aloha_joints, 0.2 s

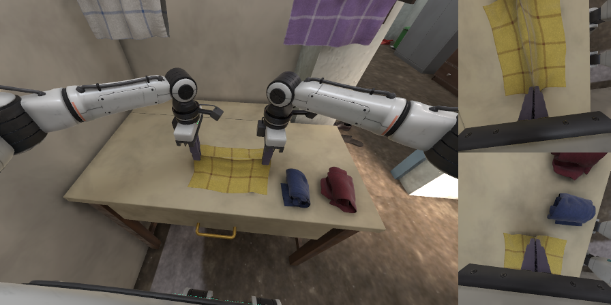R joints 83 20 -90 79 83 -86 -30, 522 -79 833, 3 0 -100, -100 1 -3, 2. L joints 83 32 -90 86 83 -85 -36, 520 156 832, 3 0 -100, -100 0 -3, 2. Torso joints 320. Base. Head 6 49. Camera 148 8 1286, 66 7 -75, 10 -100 0
[1.454, 0.555, -1.569, 1.502, 1.454, -1.489, -0.624, 0.02, 1.457, 0.342, -1.569, 1.381, 1.448, -1.506, -0.521, 0.02, 0.320, 0.000, 0.000, 0.000, 0.099, 0.850]

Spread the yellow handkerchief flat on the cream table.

[1.492, 0.572, -1.551, 1.541, 1.460, -1.517, -0.604, 0.04, 1.503, 0.353, -1.565, 1.417, 1.466, -1.527, -0.503, 0.00, 0.322, 0.000, 0.000, 0.000, 0.099, 0.849]
